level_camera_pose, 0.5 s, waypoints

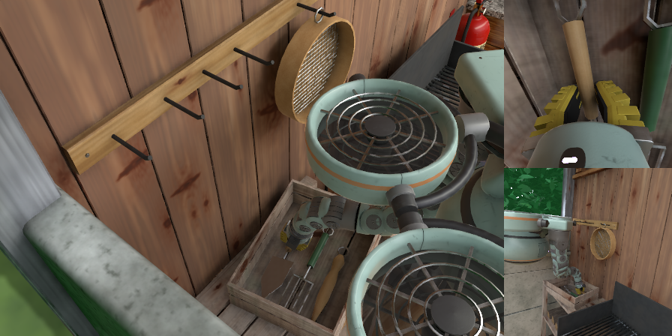R 45 1196 781, -21 95 23, 84 29 -45, 19. Camera 1226, -5 74 67, 100 6 0
R511799445479595523584529455019

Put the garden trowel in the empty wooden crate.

R511799445479595523584529455038
